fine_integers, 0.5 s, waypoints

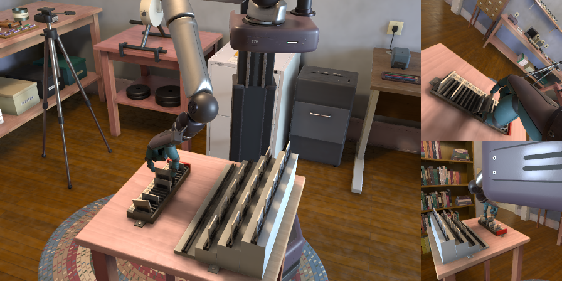R 491 -294 79, 0 0 -100, -33 -94 0, 29, tips 15 16 124, 15 77 125, 6 44 65, -10 41 59, -21 41 53. Base. Camera 1408 -150 720, -86 -1 -51, -2 100 2
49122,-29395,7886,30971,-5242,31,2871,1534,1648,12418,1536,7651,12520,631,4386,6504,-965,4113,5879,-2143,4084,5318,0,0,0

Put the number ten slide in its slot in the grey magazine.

49220,-29306,7327,30975,-5223,46,1381,1634,2748,12318,1636,6551,12420,631,4512,6280,-1006,4257,5642,-2143,4184,5167,0,-3,0
